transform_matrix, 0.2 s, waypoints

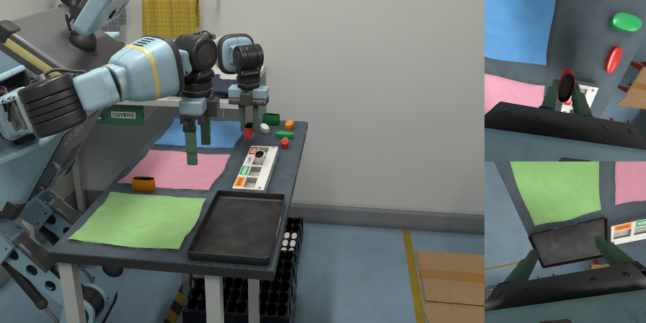R 505 -250 188, 0 0 -100, 0 100 0, 110. L 533 226 78, 0 0 -100, 100 -3 0, 25. Base. Camera 811 -1400 642, -17 91 -38, 98 18 -2
right matrix: -1.000 0.000 0.001 0.505 0.000 1.000 -0.001 -0.250 -0.001 -0.001 -1.000 0.188; gripper: 0.110
left matrix: 0.031 1.000 0.001 0.533 1.000 -0.031 0.004 0.226 0.004 0.000 -1.000 0.078; gripper: 0.025
base: 0.000 0.000 0.000

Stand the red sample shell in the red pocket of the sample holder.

left matrix: 0.045 0.999 -0.009 0.577 0.999 -0.045 -0.003 0.175 -0.003 -0.009 -1.000 0.075; gripper: 0.023
